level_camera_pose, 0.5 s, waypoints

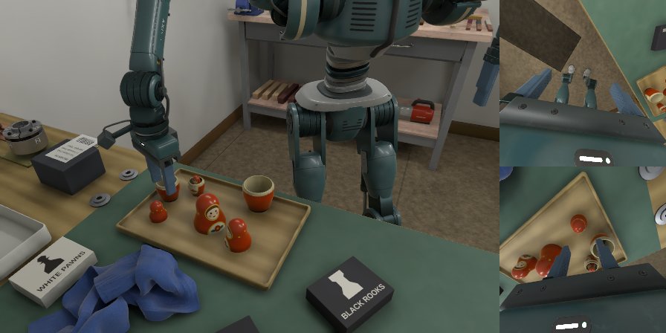R -199 455 591, 0 100 0, -67 0 74, 48. L 441 265 567, 0 100 0, -98 0 -20, 110. Base. Camera 540, -2 58 82, 100 3 0
R450614398500600500433500574048 L610566392500600500402500480110 B500500500

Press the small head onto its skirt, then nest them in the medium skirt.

R445615393500600499441500581048
